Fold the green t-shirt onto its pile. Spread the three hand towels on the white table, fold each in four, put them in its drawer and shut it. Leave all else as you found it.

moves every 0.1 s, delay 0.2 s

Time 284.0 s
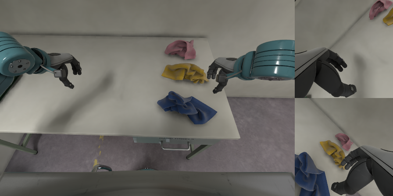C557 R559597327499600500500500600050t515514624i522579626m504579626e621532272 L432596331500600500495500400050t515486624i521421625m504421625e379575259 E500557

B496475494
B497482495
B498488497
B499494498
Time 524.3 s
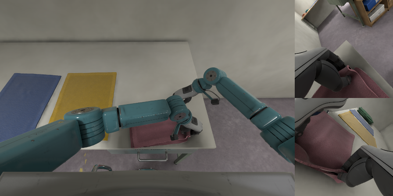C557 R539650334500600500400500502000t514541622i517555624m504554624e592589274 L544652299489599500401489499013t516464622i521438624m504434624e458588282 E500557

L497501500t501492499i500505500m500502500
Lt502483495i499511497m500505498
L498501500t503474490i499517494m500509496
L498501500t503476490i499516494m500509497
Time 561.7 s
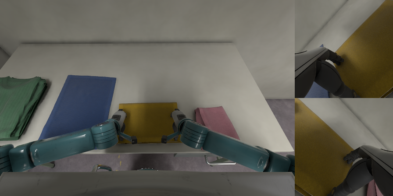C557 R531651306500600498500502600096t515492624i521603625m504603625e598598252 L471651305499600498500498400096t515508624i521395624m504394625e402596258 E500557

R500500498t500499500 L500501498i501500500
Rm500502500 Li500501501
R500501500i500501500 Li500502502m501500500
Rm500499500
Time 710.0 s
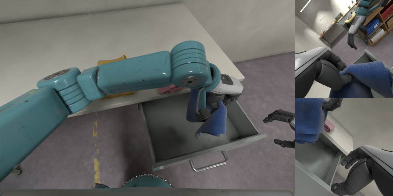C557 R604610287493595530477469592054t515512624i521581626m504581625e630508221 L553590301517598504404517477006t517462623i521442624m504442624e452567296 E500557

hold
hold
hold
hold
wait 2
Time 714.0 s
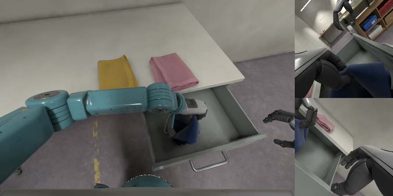C557 R604610287493595530477469592054t515512624i521581626m504581625e630508221 L543620302519598505405520477006t517462623i521442624m504442624e438580289 E500557

L511510505501500498500
L513511506501500498500
L514512506501500498500
L515513506501500498500m500509496
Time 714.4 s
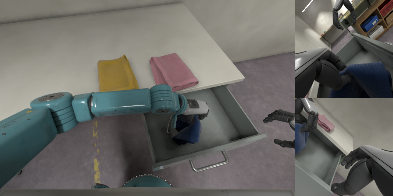C557 R604610287493595530477469592054t515512624i521581626m504581625e630508221 L546623304521598505405522477006t517462623i521441624m504442624e440581289 E500557

L514512506500500498500
L513511506500500498500
L511509505501499498500
L508507504501499498500
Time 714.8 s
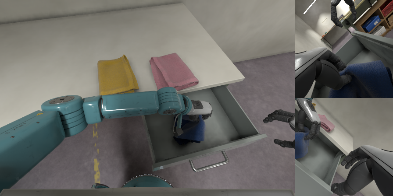C557 R604610287493595530477469592054t515512624i521581626m504581625e630508221 L552628307524597505406525477006t517462623i521441624m504441624e446582287 E500557

L504504502
hold
L500500500
hold
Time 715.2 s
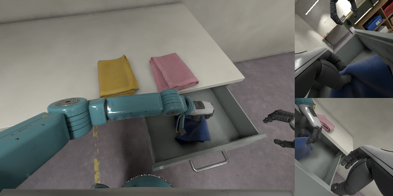C557 R604610287493595530477469592054t515512624i521581626m504581625e630508221 L555631308526596506407527477006t517462623i521441624m504441624e450583286 E500557

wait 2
L504502501500501499500
L508504502501501498500e507497501
L512506503501501497500
L513507504
L514508505500500497500
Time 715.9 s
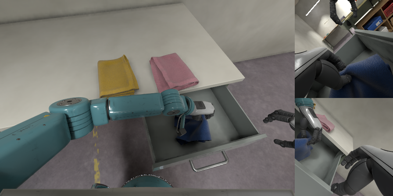C557 R604610287493595530477469592054t515512624i521581626m504581625e630508221 L556632308527596506407528477006t517462623i521441625m504441624e451583286 E500557

L515507505501500497500
L515508504501501497500t502473487
L515508503
L514507504501501498500
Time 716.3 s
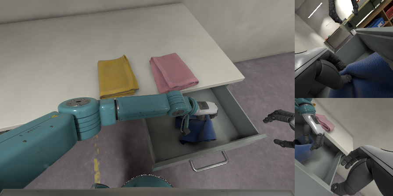C557 R604610287493595530477469593054t515512624i521581626m504581625e630508221 L563635310532595507408532478006t517462623i521441625m504441624e458582285 E500557

L515507504501501498500
L515508505501500497500m501510496e522499489
L514507505i499520492e522502486
L511506504500500498500
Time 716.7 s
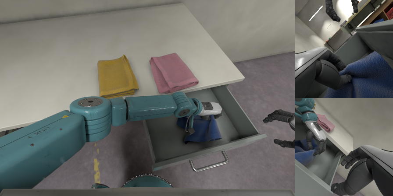C557 R604610287493595530477470592054t515512624i521581626m504581625e630508221 L569638312534594507408535480005t517461623i521441625m504441624e466579284 E500557

L509505503501501498500t502473487
L505504502
hold
hold
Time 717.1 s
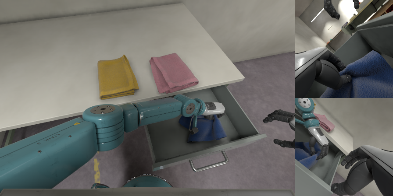C557 R604610287493595530477470593054t515512624i521581626m504581625e630509221 L574641314537593507410538480005t517461623i519441625m504442625e474580278 E500557

hold
hold
Lt502477490i501517493m500508496
L500499500499500501500t501479492i501516494m500508497
Lt501484495i501512496m500506498
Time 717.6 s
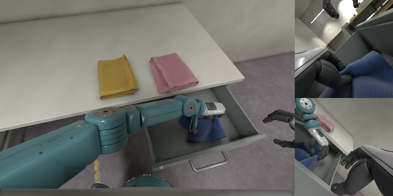C557 R604610287493595530477469592054t515512624i521581626m504581625e630509221 L575641314538592508410539481005t517461623i519441625m504442625e475580277 E500557

L500499500500500501500t499497499i500504499m501501499
L499500499500500501500t498506501i500497500m501497500
L499500499500500501500i500499500m500498500
L500499500500500501500t498509501i500494500m500494500
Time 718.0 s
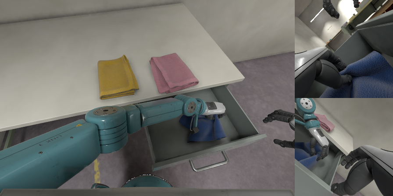C557 R604610287493595530477469592054t515512624i521581626m504581625e630509221 L575641314537593507409537481007t517463624i521441626m504441626e476580278 E500557

L500499500500500501500t498505500i500497500m500497500
Lt498509500i500493500m500494500
L499500500499500501500t500502500i500499500m500499500
L499499500499500502500t500505500i500495500m500494500
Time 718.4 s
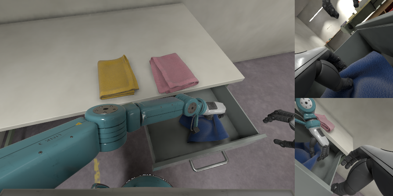C557 R604610287493595530477469592054t515512624i521581626m504581625e630509221 L575641314535593507409536481021t515471625i521436626m504436625e475579279 E500557

Lt501500500i500499500m500498500
L500499500500500501500t500505500i500494500m500493500
L499500500500500501500t500501500i500499500m500499500
Lt500506500i500494500m500494500
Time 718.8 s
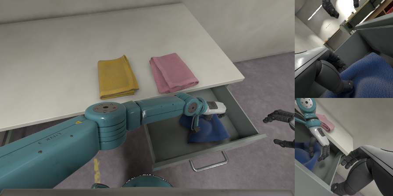C557 R604610287493595530477469592054t515512624i521581626m504581625e630509221 L574640314534594507408534480030t515475625i521431626m504431625e475578279 E500557

L499499500500500501500t500506500i500495500
L500499500
Lm500498500
hold
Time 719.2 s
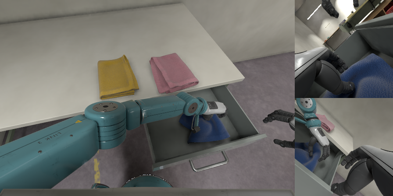C557 R604610287493595530477469592054t515512624i521581626m504581625e630509221 L574640314532594507408533480040t515480625i521426626m504425626e475578280 E500557

hold
hold
L499493499500501502500i500499500m500499500
L498487499499500503500t500502500i500498500e494495508
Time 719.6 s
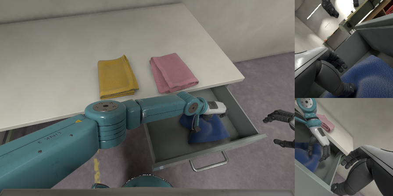C557 R604610287493595530477469592054t515512624i521581626m504581625e630509221 L574640314532595506408533480044t515483625i521424626m504424626e475577280 E500557

L497482500499500504500m500499500e492494510
L497480499499500504500m500498500
L496480498499500504500
L494481498499500503500t500501500i500499500
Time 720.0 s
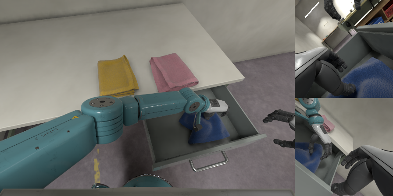C557 R604610287493595530477469592054t515512624i521581626m504581625e630509221 L573636313528596506406529480047t515484625i521422626m504423626e473576283 E500557

L490481496500500502500
L486482495500500502500t501502500i500498500m500499500
L482482494499499502500
L480482494499499502500
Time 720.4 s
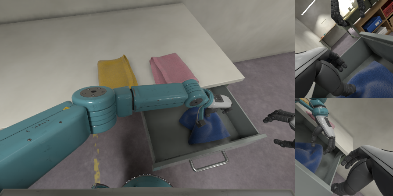C557 R604610287493595530477469592054t515512624i521581626m504581625e630509221 L570627312524597505405525480049t515485625i521422626m504421626e468572288 E500557

L479483493499500502500t500501500
L479484493499500503500t500501500i500499500m500499500
L480485493
L482486494499500502500t500501500i500499500m500499500e483491508
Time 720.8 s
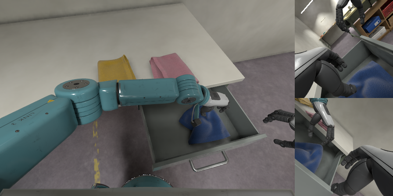C557 R604610287493595530477469592054t515512624i521581626m504581625e630509221 L562620310522598505405522479051t515486625i521420626m504420626e458571292 E500557

L485489495499500503500
L489492496
L494496498
hold
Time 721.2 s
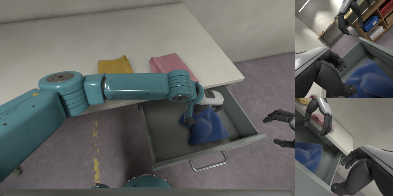C557 R604610287493595530477469592054t515512624i521581626m504581625e630509221 L555614307519598504404519478053t515487625i521419626m504419626e450568295 E500557

hold
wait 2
R500499500 L500499500
R500494500501500500500e500497495 L501493500e502504494
R500486500e501492489 L501485500e503505486
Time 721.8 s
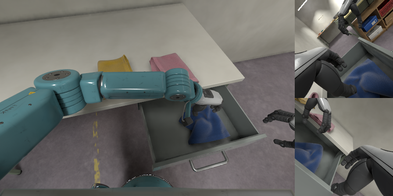C557 R604610287493595530477469592054t515512624i521581626m504581625e630509221 L553613307517598504404518478053t515487625i521419626m504419626e449568296 E500557

R500479499e501486486 L500478499501500501500e504500482
R500476499e501484485 L499476499e504496482
R500478500e502486486 L499479500e504494483
R500483501e503491489 L500485501e505494482
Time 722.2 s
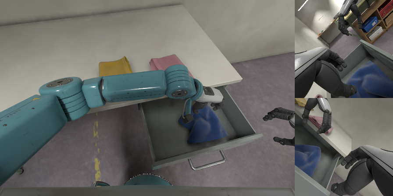C557 R604609289493595531477469592054t515512624i521581626m504581625e630510219 L553611308517598504404517478053t515487625i521419626m504419626e450573293 E500557

Re503498492 Le505501485
L500499500499500500500
hold
hold
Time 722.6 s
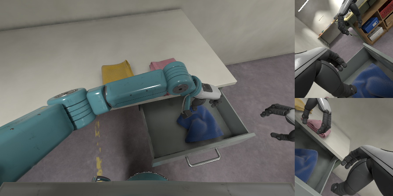C557 R604610292493595530477469592054t515512624i521581626m504581625e632514218 L553613312517599504404517479053t515487625i521419626m504419626e452579290 E500557

hold
hold
B499496502
B496487507
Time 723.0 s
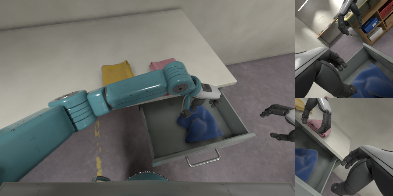C557 R604610292493595530477469592054t515512624i521581626m504581625e632514218 L553613312516599503404517478053t515487625i521419626m504419626e452580289 E500557

B492475512
B488463517
B486454521
B484447524
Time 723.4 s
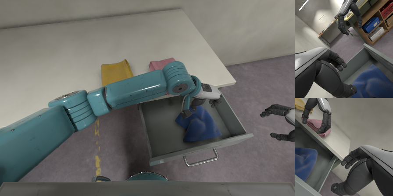C557 R604610292493595530477469592054t515512624i521581626m504581625e632514217 L553613312517599503404517478053t515487625i521419626m504419626e453580289 E500557

B483442526
L501500500 B482439528
B481439529
B482441528
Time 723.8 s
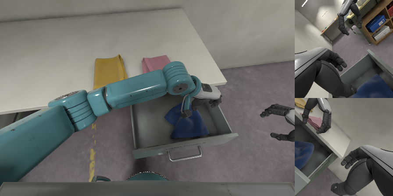C557 R604610292493595530477469592054t515512624i521581626m504581625e632514218 L553613312517599503404517478053t515487625i521419626m504419626e452580289 E500557

B484445525
B485451522
B487459519
B490469515
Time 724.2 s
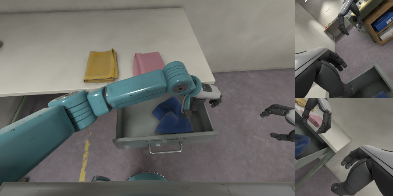C557 R604610292493595530477469592054t515512624i521581626m504581625e631514218 L553613312516599503404517478053t515487625i521419626m504419626e452580290 E500557

B494480510
B497491505
hold
hold
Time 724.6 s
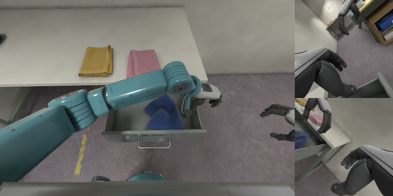C557 R604610292493595531477469592054t515512624i521581626m504581625e631514218 L553613312516599503404517478053t515487625i521419626m504419626e452580290 E500557

hold
hold
hold
hold
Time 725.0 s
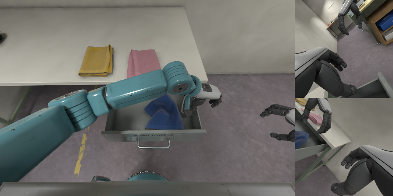C557 R604610292493595531477469592054t515512624i521581626m504581625e632514218 L553613312516599503404517478053t515487625i521419626m504419626e452580289 E500557

L490501502500498500500e489497504
L480503504500497501500e478495507
L471504506500496501500e472498505
L467505507499496501500
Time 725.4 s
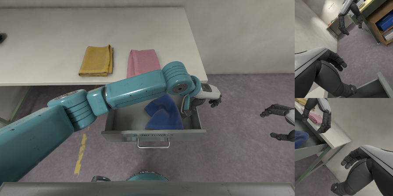C557 R604610292493595531477469592054t515512624i521581626m504581625e631514218 L551613312516599503404517477053t515487625i521419626m504419626e450579290 E500557

L463506507499496501500
L460506508499496501500
L458507509500496501500
L456507509500496501500e464505490
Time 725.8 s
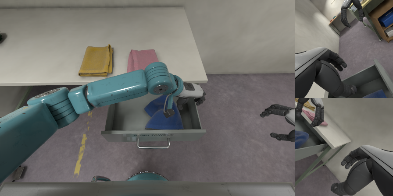C557 R604610292493595531477469592054t515512624i521581626m504581625e631514218 L538615315515599504405515472053t515487625i521419626m504419626e438580291 E500557

L455507509499496501500
L454507509499496502500
L455507510500495502500
L456506510500495501500
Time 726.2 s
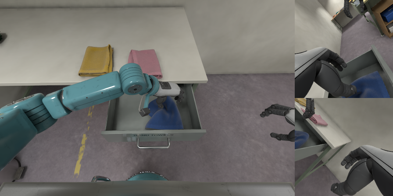C557 R604610292493595531477469592054t515512624i521581626m504581625e632514218 L519618318514599504407514466053t515487625i521419626m504419626e422581287 E500557

L459506509500496501500
L462506508499496501500
L466505507499496501500
L469505506499496501500
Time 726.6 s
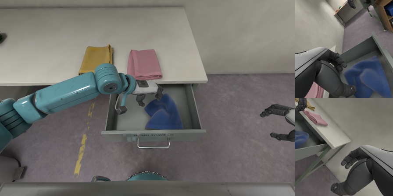C557 R604610292493595531477469592054t515512624i521581626m504581625e632514218 L500620322512599505409513460053t515487625i521419626m504419626e407580281 E500557

L475504505500496501500
L482503504500496501500
L490501502
hold
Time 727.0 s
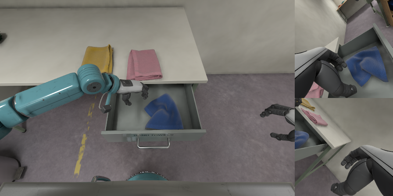C557 R604610292493595531477469592054t515512624i521581626m504581625e632514218 L487622325510599505412511454053t515487625i521419626m504419626e398578277 E500557

hold
hold
hold
R500500502
R500500505501501500500
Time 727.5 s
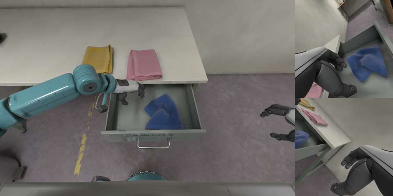C557 R604610292493595530477469592054t515512624i521581626m504581625e632514218 L485623325510599505413511452053t515487625i521419626m504419626e397577276 E500557

R499500508502502500500
R499500511503502500500
R499500514503503500500
R500500517504504499500
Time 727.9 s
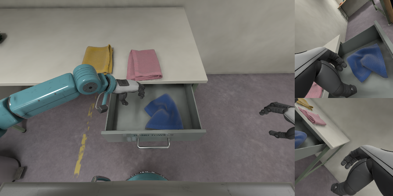C557 R604610295493594532479467592054t515512624i521581626m504581625e632515218 L485623325510599505413511452053t515487625i521419626m504419626e397577276 E500557

R500501519504505499500
R501503520503506499500
R501504521502507498500e504518510
R501505521501507498500e504520508
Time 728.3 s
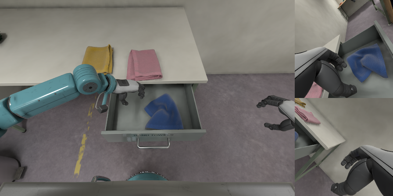C557 R604610302496593538484462591054t515512624i521581626m504581625e633519222 L485623325510599505413511452053t515487625i521419626m504419626e397577276 E500557

R500507520500508498500
R499511518498508498500
R497514515495508497500
R495516513492507497500
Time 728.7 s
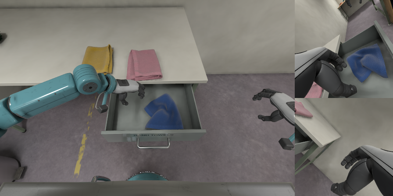C557 R604612310502592539492462592054t515512624i521581626m504581625e635527226 L485623325510599505413511452053t515487625i521419626m504419626e397577276 E500557

R491518510490506497500
R486520507487503497500
R479520504485498496500
R472518502484493495500
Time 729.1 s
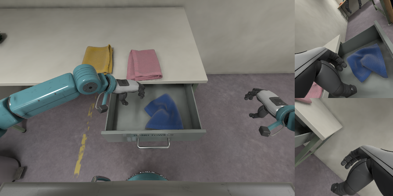C557 R602620316510596526501474597054t515512624i521581626m504581625e636537233 L485623325509599505413511452053t515487625i521419626m504419626e397577276 E500557

R467514500484488495500
R465509499485483495500e492529516
R464505498487479495500e491530513
R464503496489477497500e490528511
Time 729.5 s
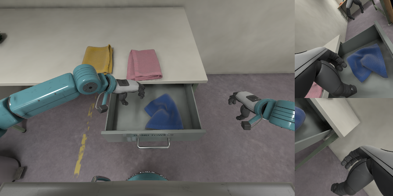C557 R590627315515599505488497599054t515512624i521581626m504581625e634549241 L485623325509599505413511452053t515487625i521419626m504419626e397577276 E500557

R464499496490475498500e489525512
R464496496492474499500e488524511
R465494495493474501500e488523510
R466493494495474503500e488521509
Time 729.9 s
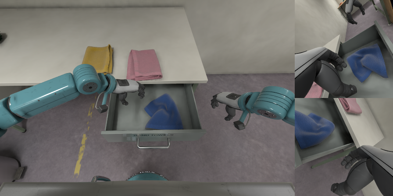C557 R574628314519598495456514589054t515512624i521581626m504581625e629561246 L485623325509599505413511452053t515487625i521419626m504419626e397577276 E500557

R468492493496474505500e488519508
R469490493497475506500e488518507
R471489493498477507500e489516506
R474489493499479507500e489515506
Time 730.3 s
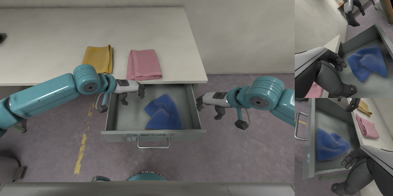C557 R560625311516598495425516565054t515512624i521581626m504581625e624570250 L485623325510599505413511452053t515487625i521419626m504419626e397577276 E500557

R477489493500481507500e490513504
R480489494501483507500e492511503
R483491495501486507500e493508503
R487493496501490506500e495507502
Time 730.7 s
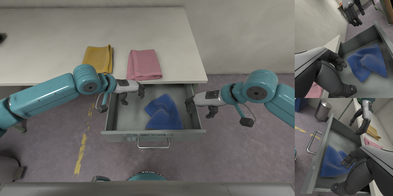C557 R549620308508600498408508539054t515512624i521581626m504581625e620576252 L485623325510599505413511452053t515487625i521419626m504419626e397577276 E500557

R491494497501493504500e496505502
R495496498500496502500e497503501
R498498500500498501500
hold
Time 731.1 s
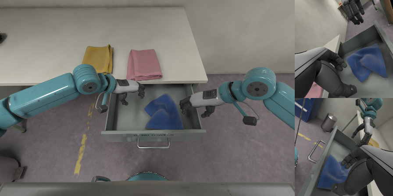C557 R544617306500600500403500526054t515512624i521581626m504581625e617579253 L485622325510599505413511452053t515487625i521419626m504419626e397577276 E500557

L500501500
hold
R499501500
R493505500500497500500
R484511499500492500500
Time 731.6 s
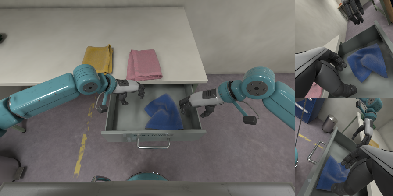C557 R543617306500600500403500525054t515512624i521581626m504581625e617580253 L485623325510599505413511452053t515487625i521419626m504419626e397577276 E500557

R477517500500490500500
R472521500500490500500
R471523500500490500500
R472525499500490500500
